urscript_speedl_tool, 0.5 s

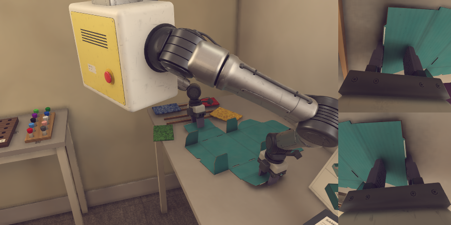R 332 746 929, -9 98 19, 43 21 -88, 41. L 107 747 1378, 9 98 -19, 44 -21 -88, 41. Base. Camera 1565, -3 44 90, 100 6 0

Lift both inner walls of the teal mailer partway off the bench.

speedl(in_tool([-0.001, -0.082, -0.109, -0.01, 0.00, 0.00]), a=5) # right
rq_move(146) # right
speedl(in_tool([0.001, 0.083, -0.109, 0.01, 0.00, 0.00]), a=5) # left
rq_move(146) # left
set_base([0.000, 0.000, 0.000])
